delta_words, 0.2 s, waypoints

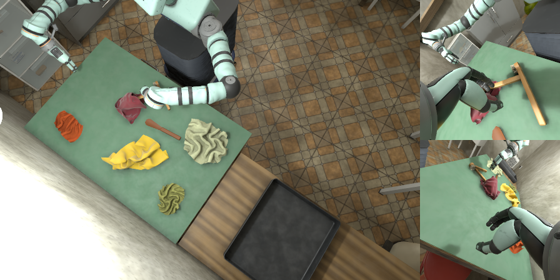R -656 1153 653, 0 100 0, 70 0 -71, 40, tips 13 13 105, 18 66 105, 3 66 105. L -278 1158 490, 0 100 0, 75 0 -66, 34, tips 13 -16 105, 18 -62 106, 4 -63 105. Base. Camera 1245, -1 97 25, 100 1 0

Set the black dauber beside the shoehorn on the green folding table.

R right 0 open 1t500500500i500500500m500501500 L left 15 down 15 away 30 tipaway 2 cw 15 tipleft 1 close 1t500500499i500500500m500499500
